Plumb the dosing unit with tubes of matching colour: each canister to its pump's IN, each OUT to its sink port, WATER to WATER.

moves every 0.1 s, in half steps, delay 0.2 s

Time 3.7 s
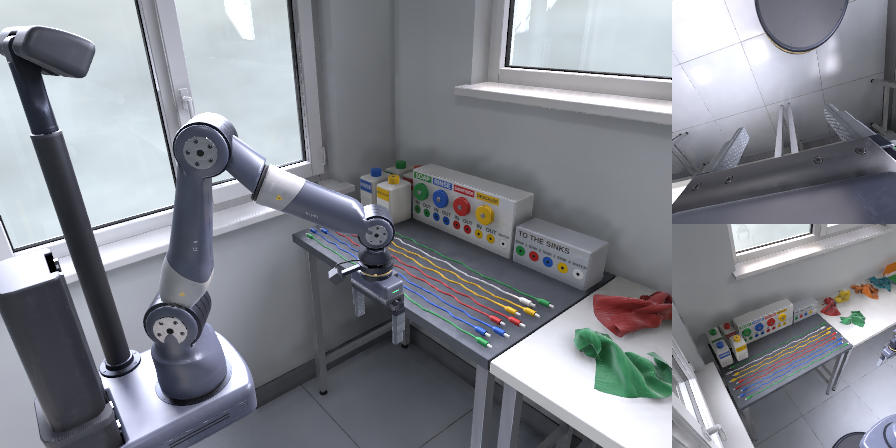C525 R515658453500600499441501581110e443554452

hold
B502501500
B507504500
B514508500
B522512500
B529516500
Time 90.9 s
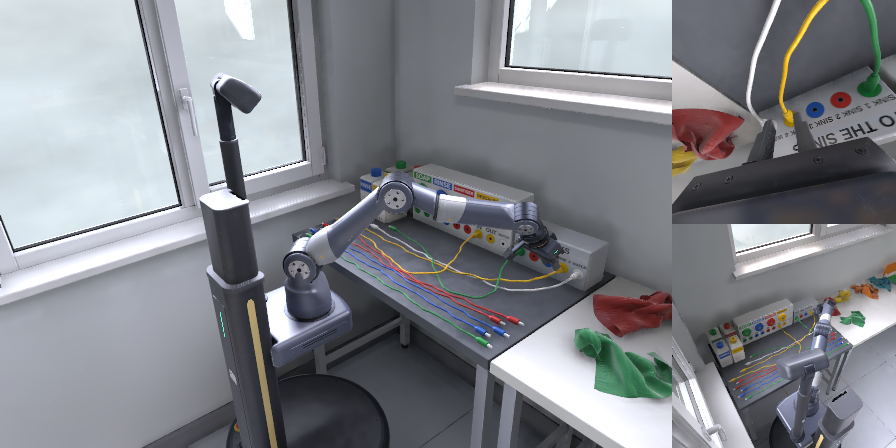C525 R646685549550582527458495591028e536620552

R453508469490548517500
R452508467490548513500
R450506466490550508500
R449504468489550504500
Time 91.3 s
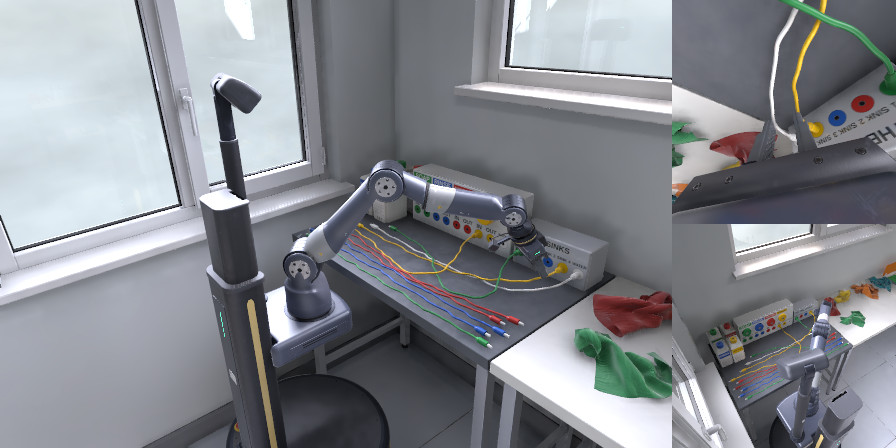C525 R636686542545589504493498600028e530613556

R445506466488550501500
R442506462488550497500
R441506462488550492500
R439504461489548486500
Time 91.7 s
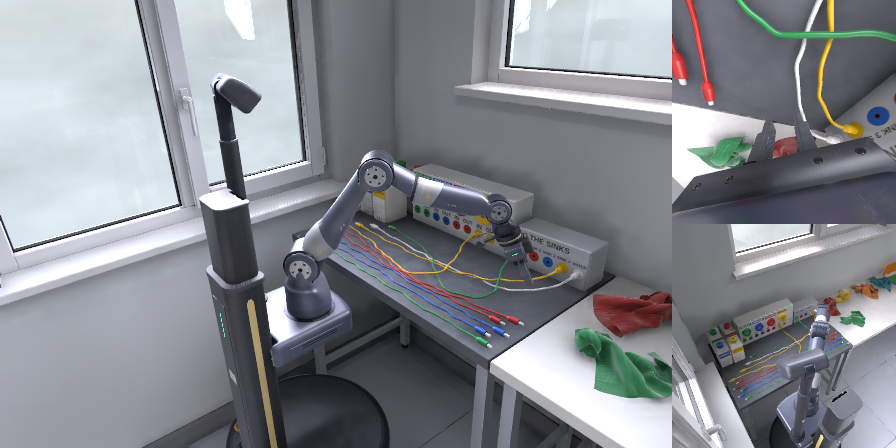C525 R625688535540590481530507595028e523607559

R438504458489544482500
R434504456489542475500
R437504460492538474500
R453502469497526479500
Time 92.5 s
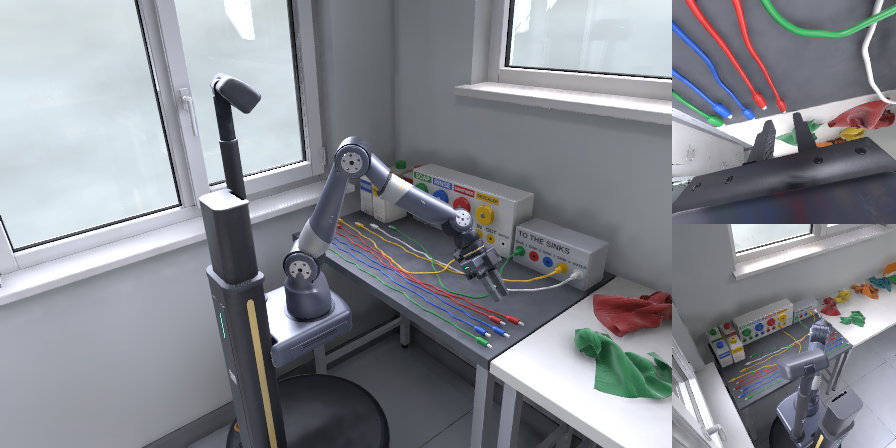C525 R603690521545575451573501568028e508597561

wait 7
R500500500
hold
hold
R501500498
R505506494
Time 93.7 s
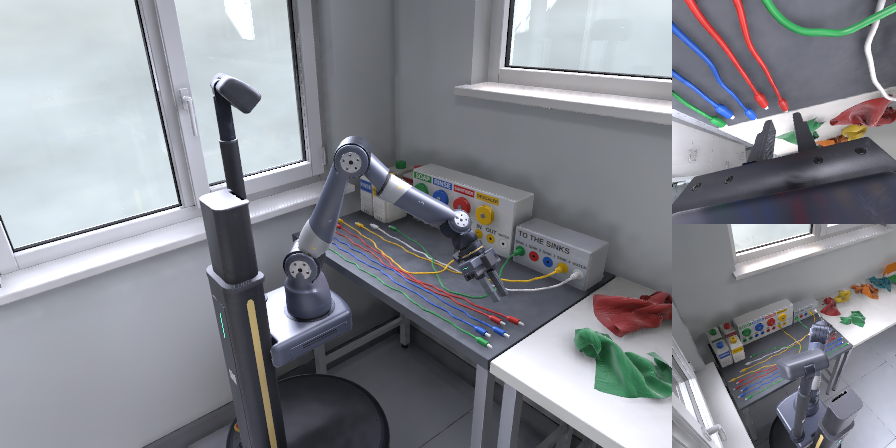C525 R602690521545574451574500567028e508597561

R511514485
R523526473
R531534466
R528536469
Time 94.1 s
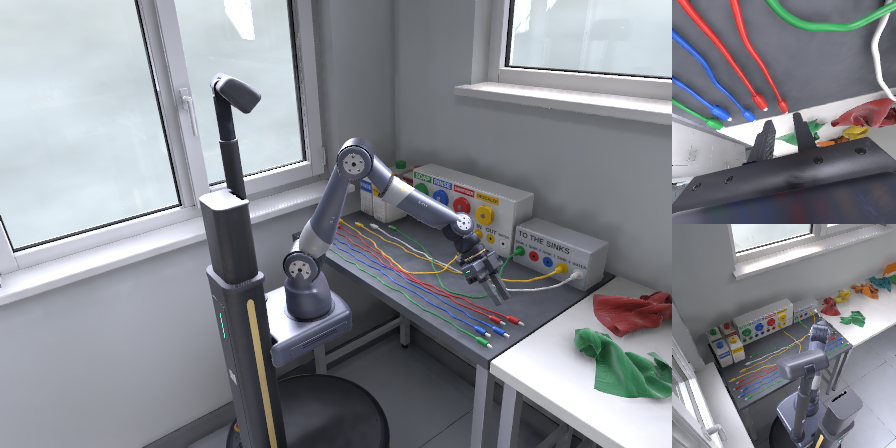C525 R604692519545574451574500567028e510598561

R519530478
R511524490
R504522495
R501514498
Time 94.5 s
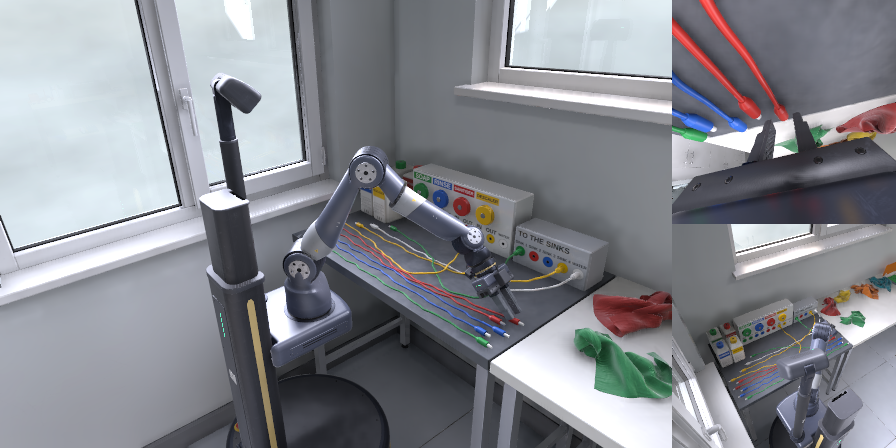C525 R610700513545574451574500567028e518603557

R498510499
hold
hold
hold
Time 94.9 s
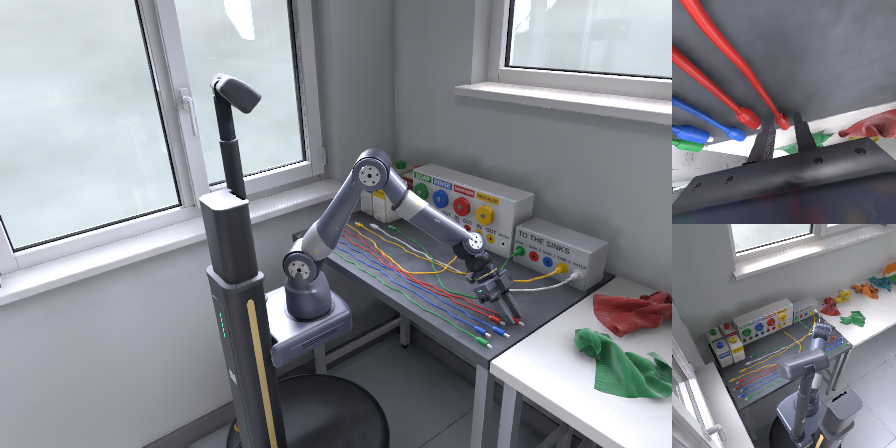C525 R610703512545574451574500567028e520605556

R500498500500500500472
hold
hold
hold
hold
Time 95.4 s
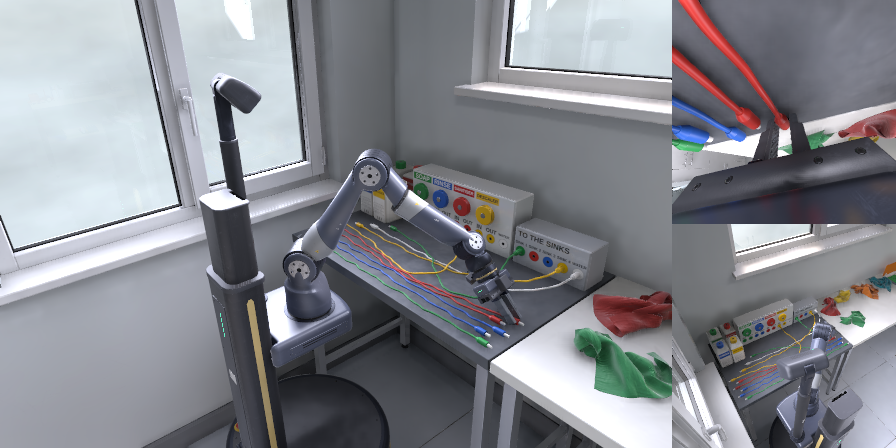C525 R610703512545574451574500567016e520605556

hold
R497494501
R497484501
R500470504499498502500
R502456510501496503500
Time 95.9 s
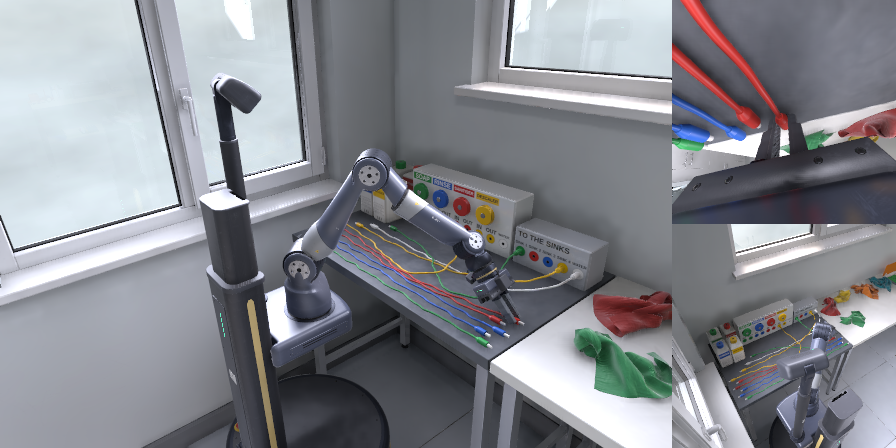C525 R610702512545574451574500567014e520605556

R507452523503488508500
R516460542504478515500
R523474559506468520500
R527480570507460523500
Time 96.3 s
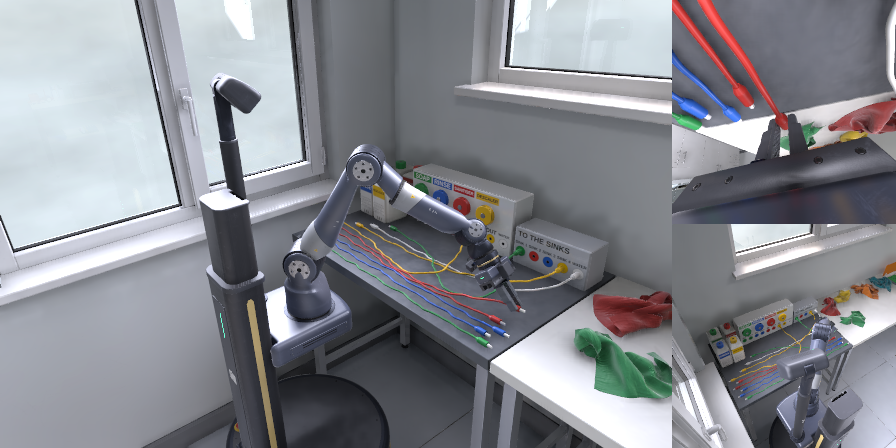C525 R611693516545577454570502572014e516602557

R527482574508454521500
R526484572509452515500
R526484567510450511500
R525486565510450507500
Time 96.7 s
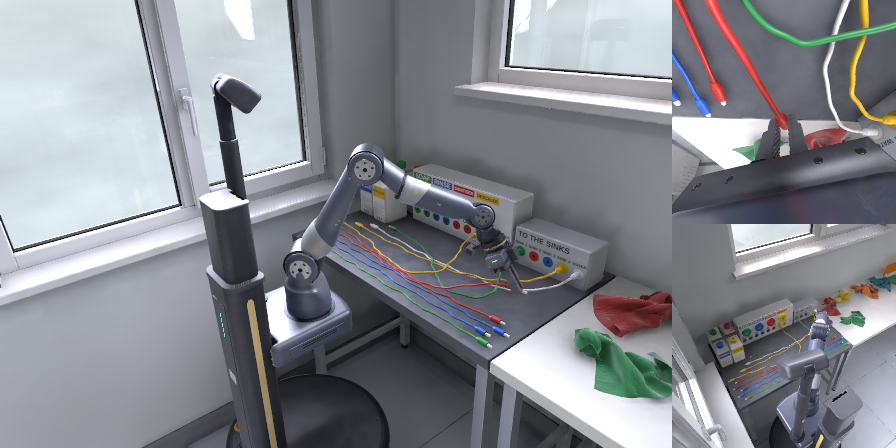C525 R617689531543586472544508589014e517602560

R525484565510450502500
R523484564510452498500
R522482561510450493500
R523482559509450489500
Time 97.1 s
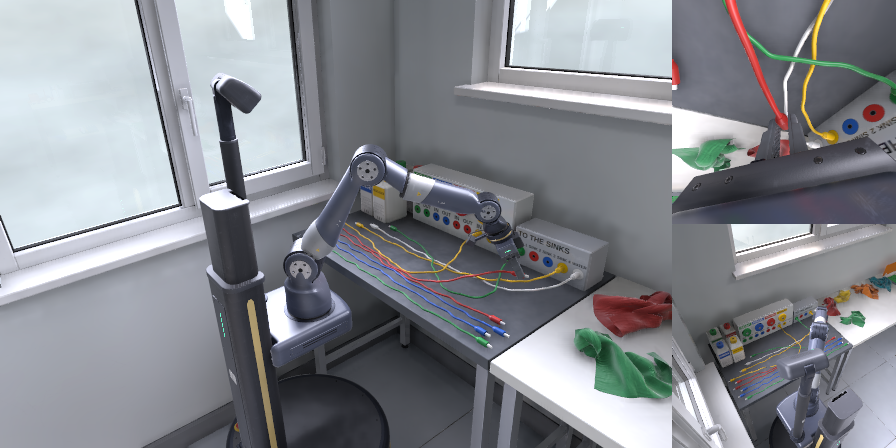C525 R623686545545589494509502600014e518603560

R522482557507452485500
R523482559506452483500
R522482557507454479500
R520484553506456478500
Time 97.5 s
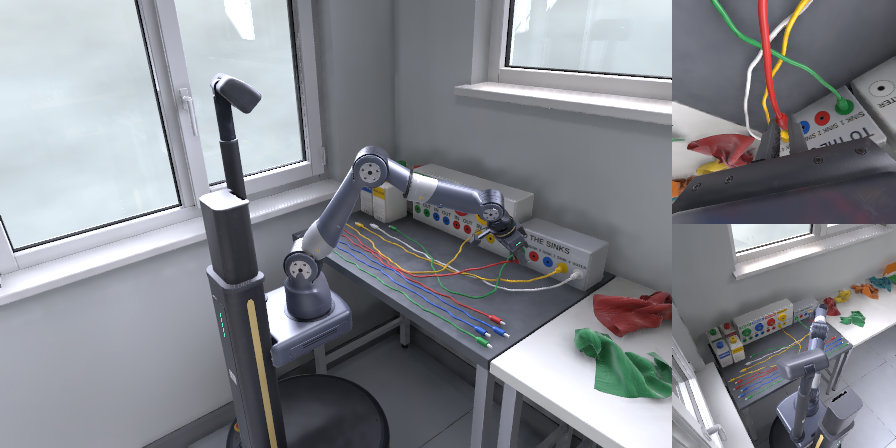C525 R629683558550585517472497596014e520604560

R516484541505464480500
R509488528504476486500
R504494515502486492500
R501496507500494496500
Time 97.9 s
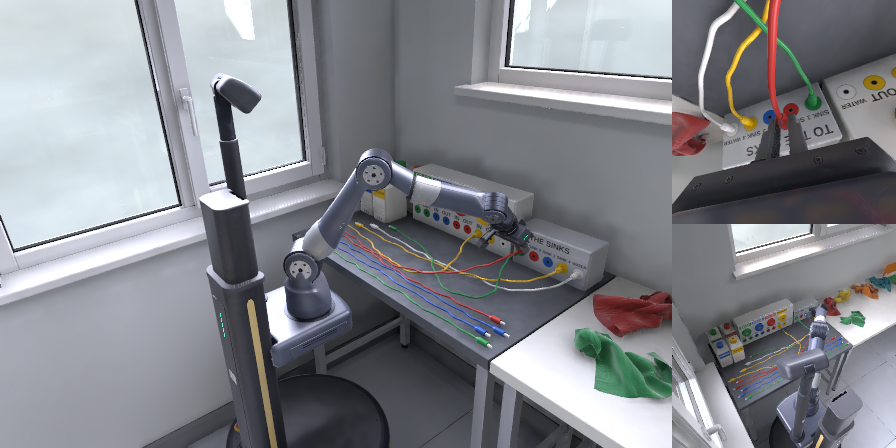C525 R633680568554576536446499584014e522606560

R500498504501498498500
hold
hold
hold
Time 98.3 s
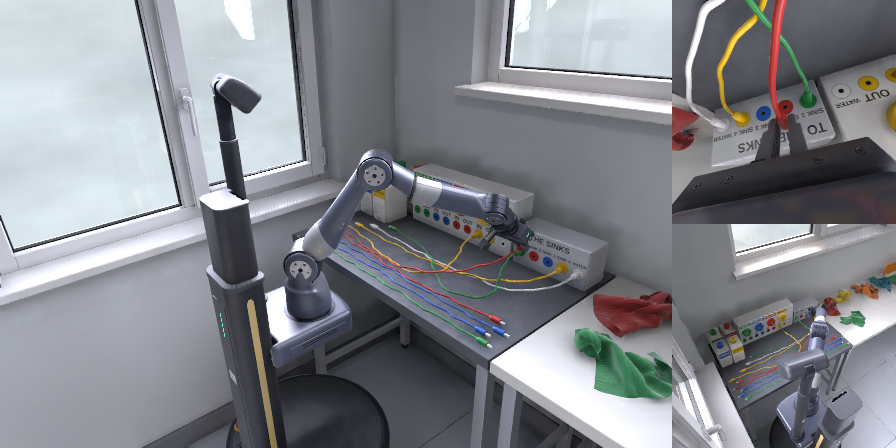C525 R633679570554574539442500581014e523606560

hold
R498498499
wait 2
R502508501
R506518505
R513534510
R516544512
R518548513500498500500
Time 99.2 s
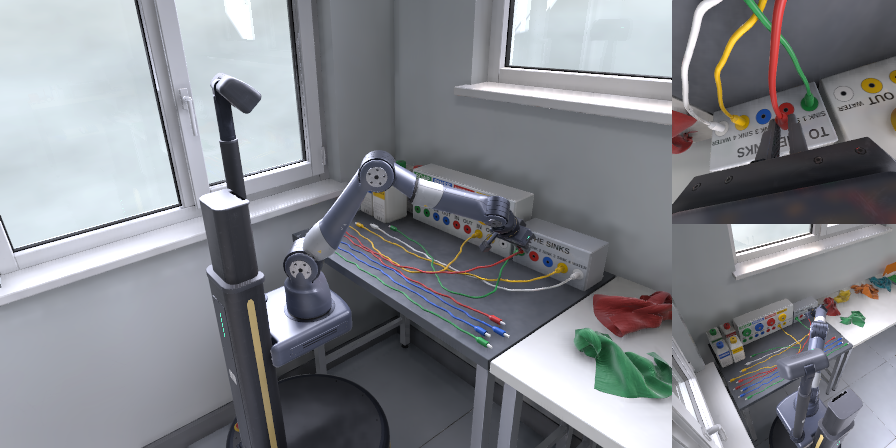C525 R635682571554575539442500581014e524607560

R516538514
R514524513
R513510510
R511502509
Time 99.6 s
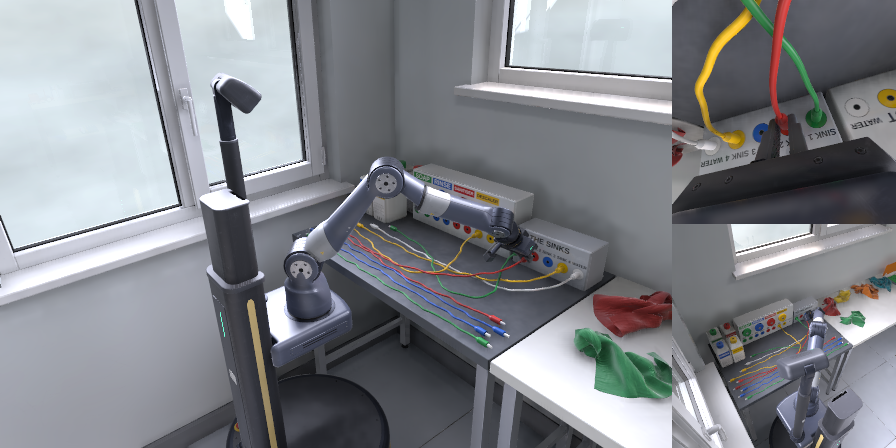C525 R638692574554575539441500581014e530612560

R509498509
R508496506
R505498503
hold
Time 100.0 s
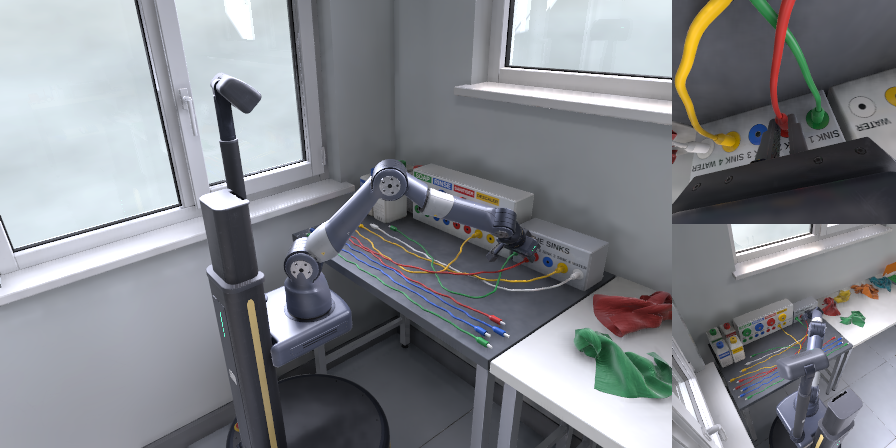C525 R641693576554575539441500581014e532614561

R502496501
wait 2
R506496505
R511496509502500496500
R516496512503500495500
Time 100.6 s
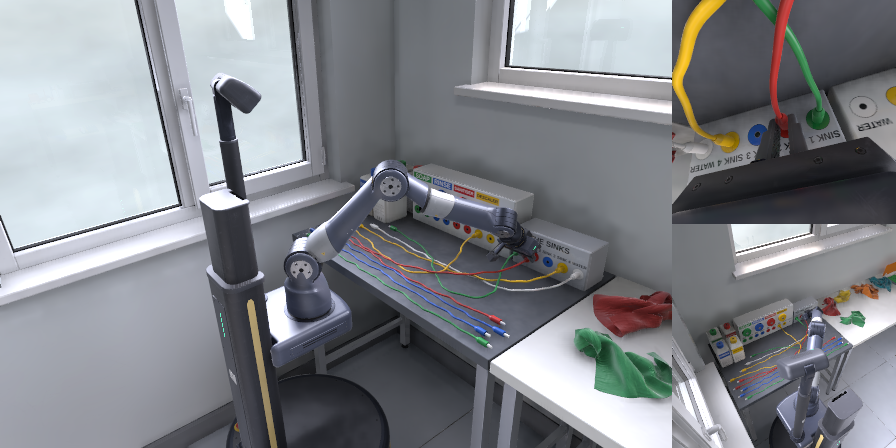C525 R642693576553575539441500581014e533615561

R521496516
R521496516503502495500
R524496520503502493500
R524496520
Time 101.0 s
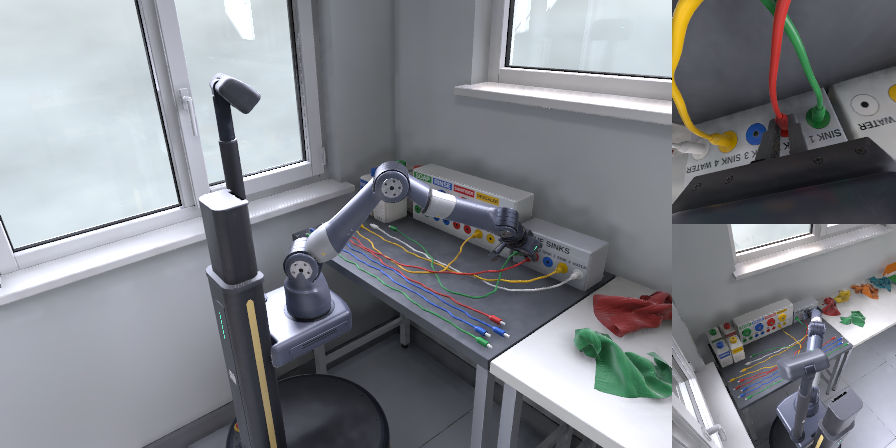C525 R643693577553575539441500581014e534616562

hold
R523496517
hold
hold
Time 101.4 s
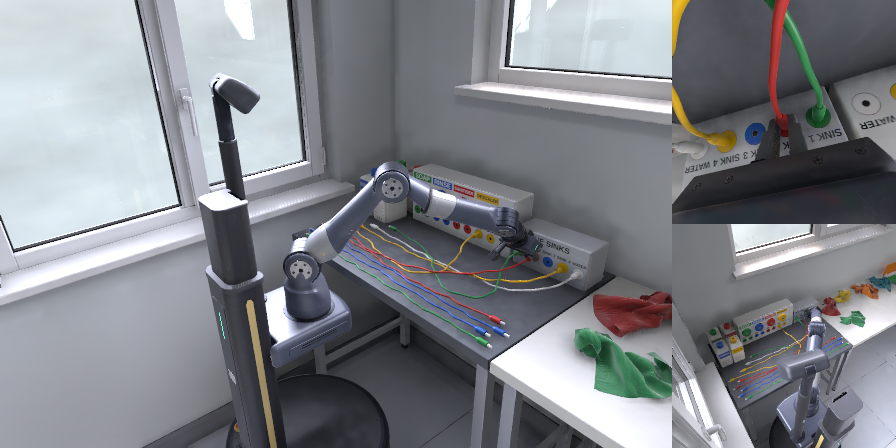C525 R643693577554575539441500581014e534616562

R522498519
R524498520503500493500
hold
hold
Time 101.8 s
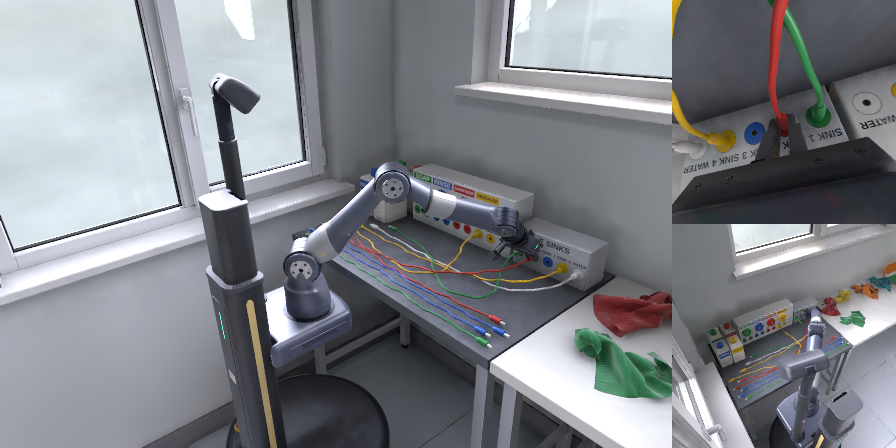C525 R644693577554575539441500581014e534617562

R512498512503500495500
R505496504501500498500
R497496501500500500500
R493496497499500502500
hold
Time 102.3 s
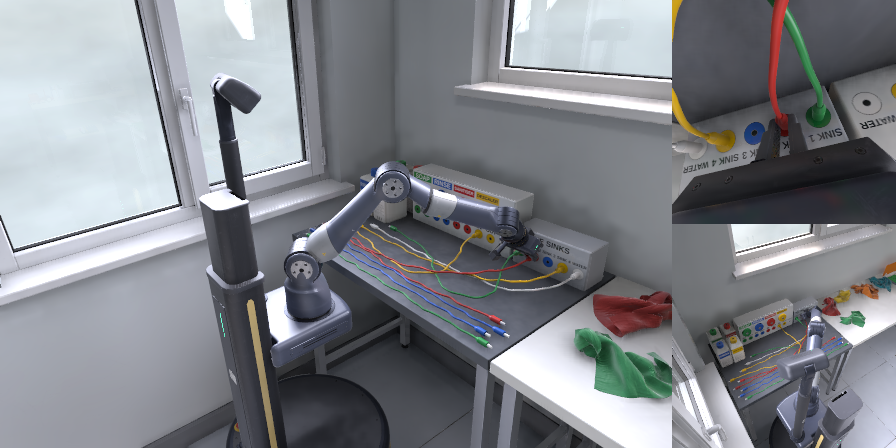C525 R644693577553575539441500581014e534616562

hold
R498498499500500500500 B500500500
hold
hold
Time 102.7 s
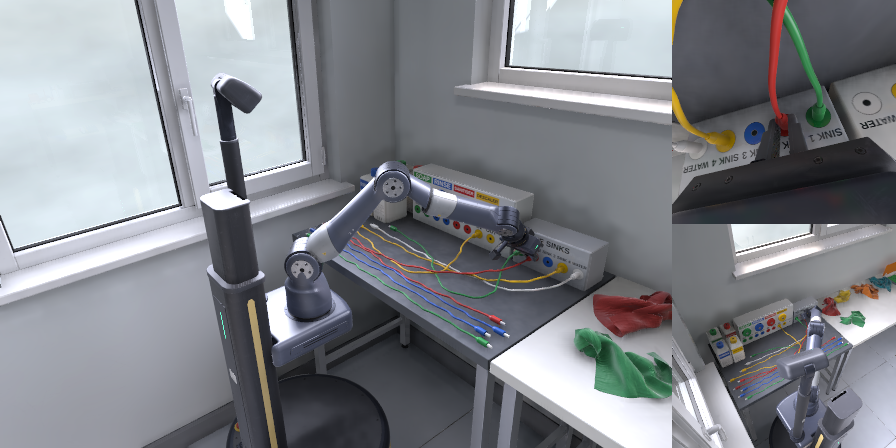C525 R644693577553575539441500581014e534616562

hold
R497498501500500500514
R495496497
R493496497
hold
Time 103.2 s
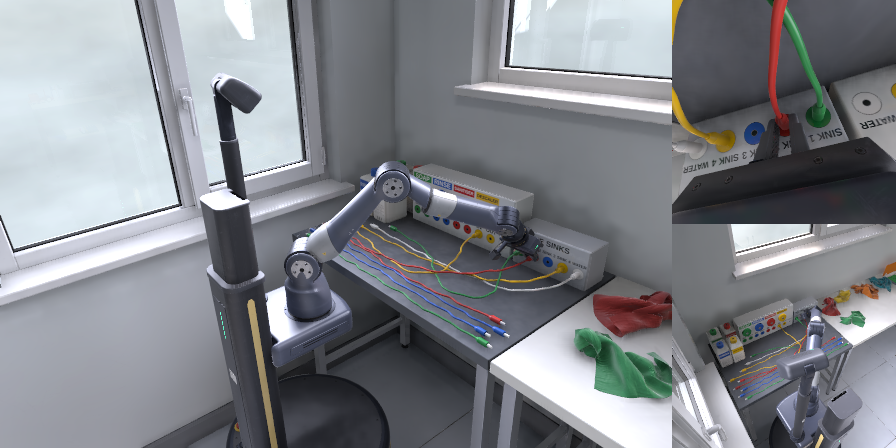C525 R644693577553575539441500581021e534616562

R496498498
hold
hold
R495492497
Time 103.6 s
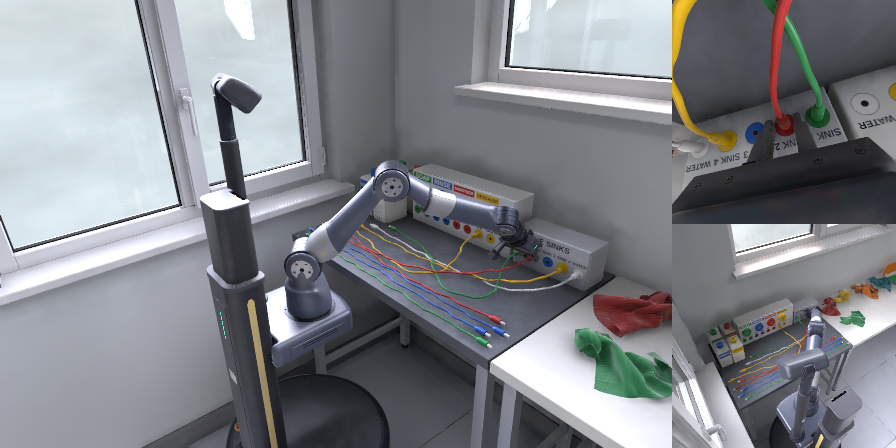C525 R643692577553575539441500581028e534616562

R488482492
R474468490500498500500
R459460494500492500500
R441464519500482500500
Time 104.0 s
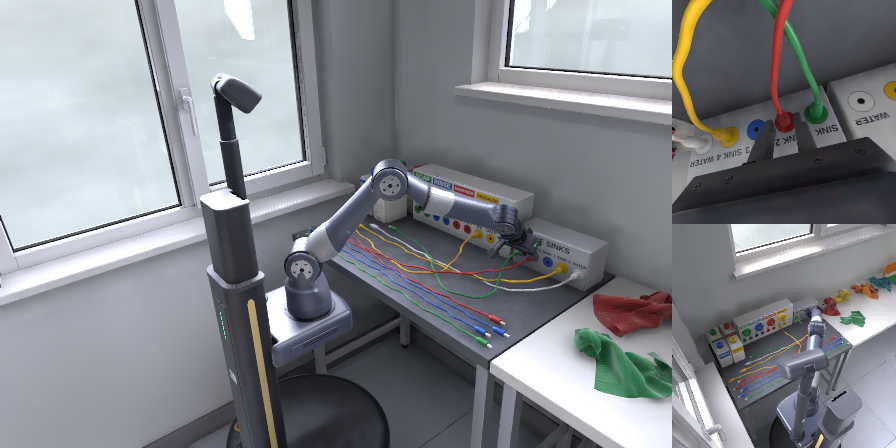C525 R641690576553575539441500581028e532614562

R426482550500470500500
R415496575501460498500
R406504589500454500500
R403506594500452500500
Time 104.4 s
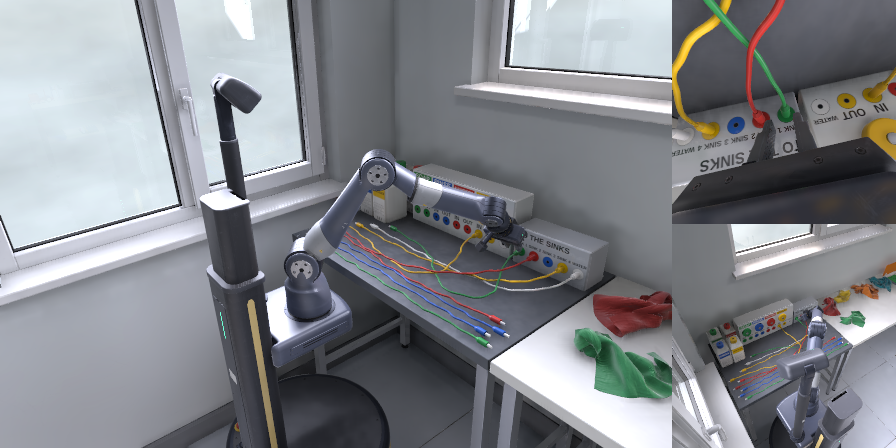C525 R628684583546575547428500570028e524607562

R401506595500450500500
R401506595500450500500
R402508593500450500500
R402508593502450501500
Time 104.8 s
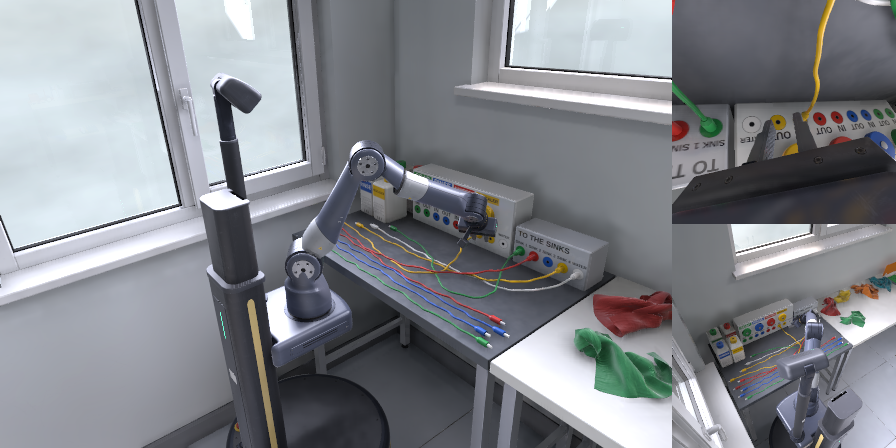C525 R607686603527575560408500540028e517602567

R402508593502450501500
R403506590500452500500
R399508590500450500500
R400508588502450501500
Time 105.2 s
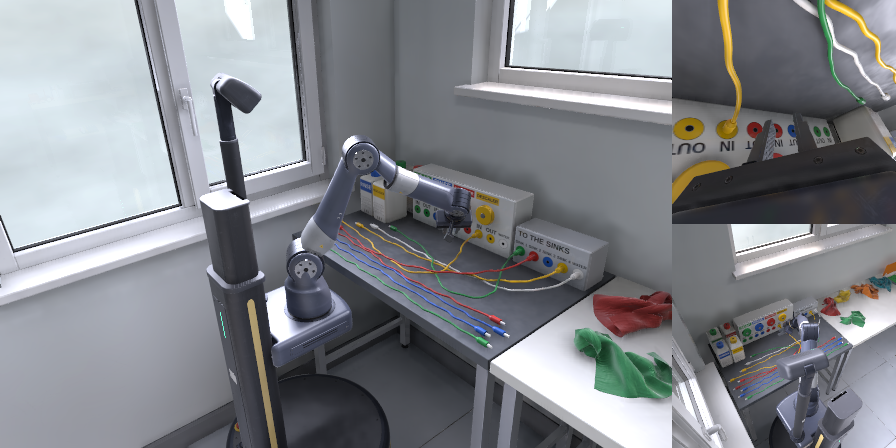C525 R586688623503575566400500504028e513599574

R404506588502452501500
R405506586500454500500
R408506579500456500500
R431506558502466501500
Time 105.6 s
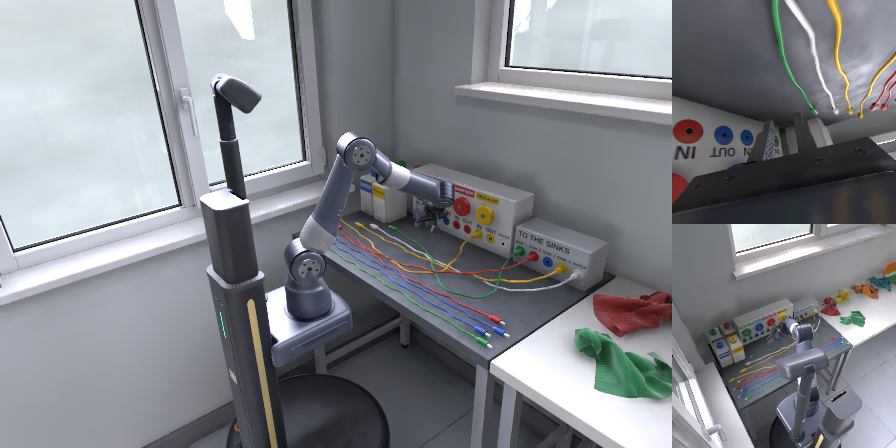C525 R565689643479575563405500468028e510599582

R456502537502476501500
R478500519500488500500
R490500508500496500500
hold
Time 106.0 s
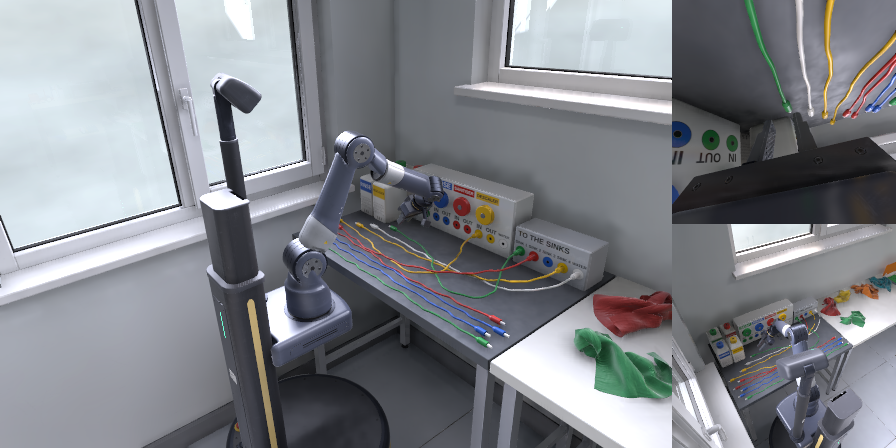C525 R552691654465575557415500447028e509599589

hold
R498498499
hold
R498498499500498500500
hold
R501500498
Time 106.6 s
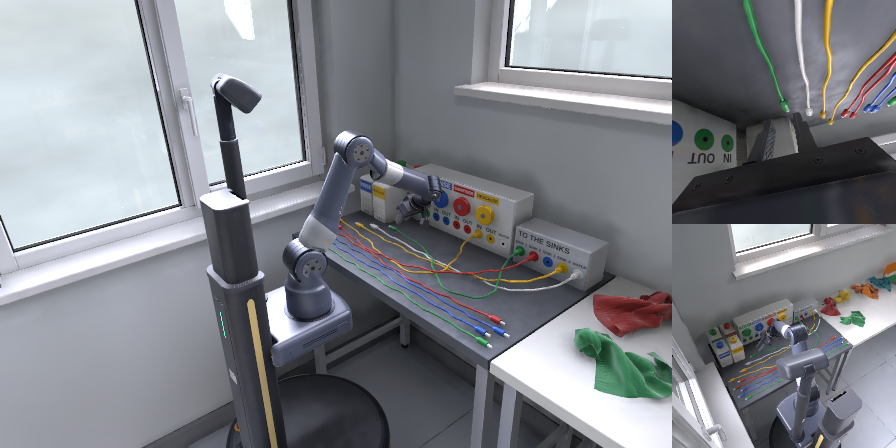C525 R551691655465575556415500447028e509599590

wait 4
R499498497
hold
hold
R493506506
R486514516
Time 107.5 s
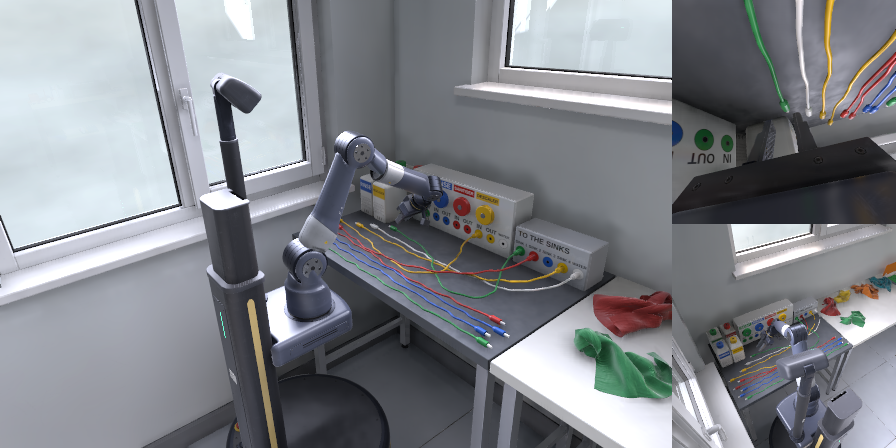C525 R551691655464575556416500446028e509600590

R478526529
R472534536
R474536532
R482532525
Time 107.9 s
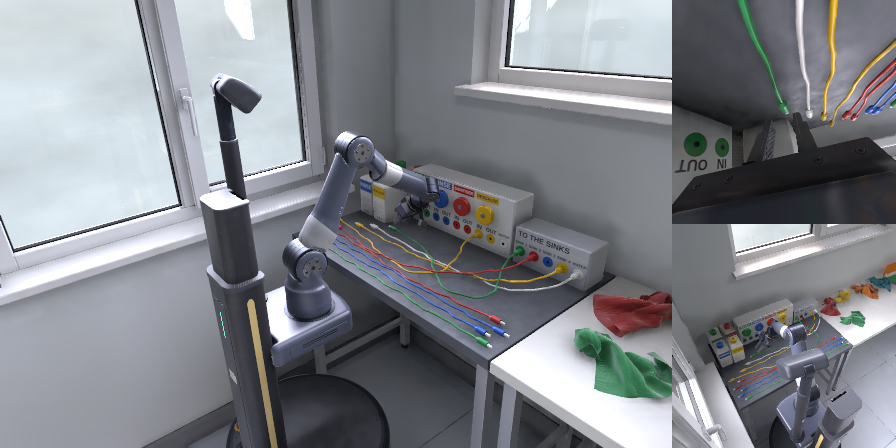C525 R548694658464575556416500446028e509600592

R490526513
R496520505
R497514501
R498508499
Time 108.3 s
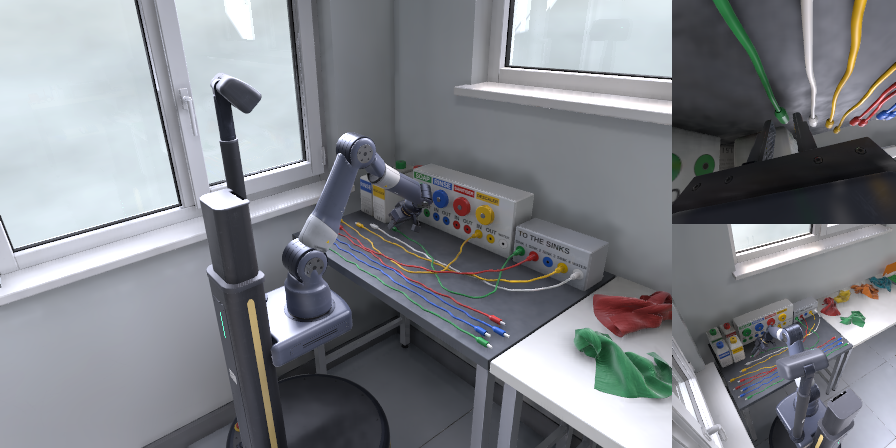C525 R544701664464575556416500446028e511603596

hold
hold
R501500498500500500472
hold
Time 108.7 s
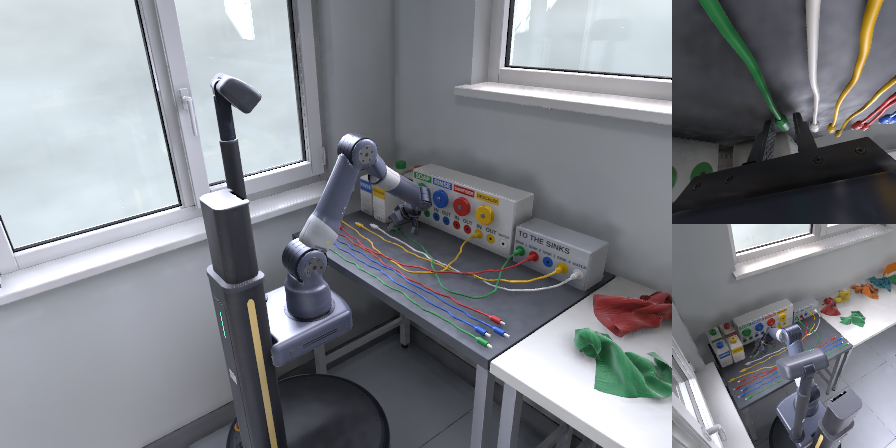C525 R544703664464575556416500446028e511603597

hold
hold
R500500500
hold
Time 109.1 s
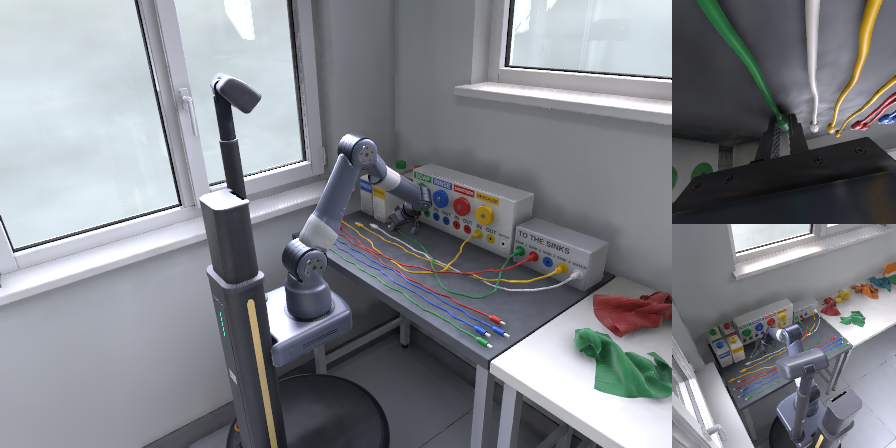C525 R544703664464575556416500446014e512603597

R500496500
R500486500
R498470499500502500500
R499454497497504501500
R503454497491510500500
R510466498480520500500
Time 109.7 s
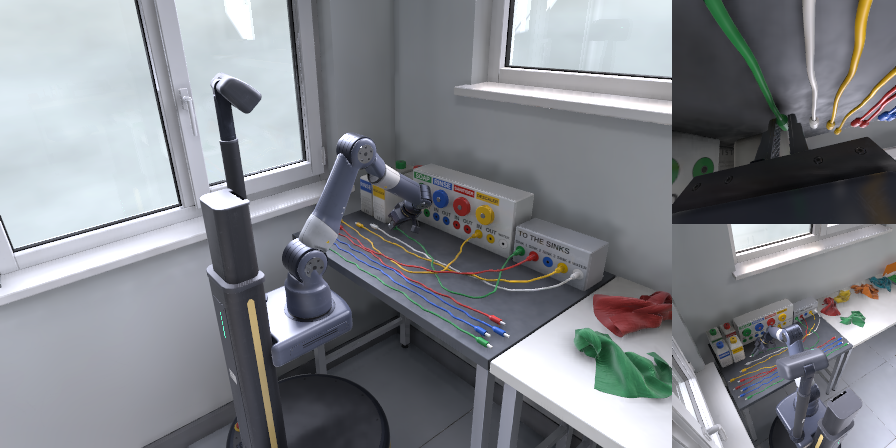C525 R544700664464575556415500447014e510602596

R512480497473530501500
R517486497470536499500
R518488495470540497500
R518490495474544495500
